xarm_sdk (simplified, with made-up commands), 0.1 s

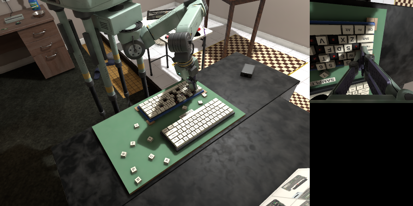R 593 -13 55, 8 27 -96, 28 92 28, 0. Base. Camera 950 -620 635, -51 51 -69, 77 63 -10
arm.set_servo_cartesian([592.9, -13.0, 55.0, 163.8, 0.1, 163.3])
arm.set_gripper_position(0)
base.move(0.0, 0.0, 0.0)

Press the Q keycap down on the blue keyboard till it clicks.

arm.set_servo_cartesian([595.4, -23.9, 76.0, 167.9, -0.2, 163.8])
arm.set_gripper_position(198)
base.move(0.2, 0.0, 0.0)
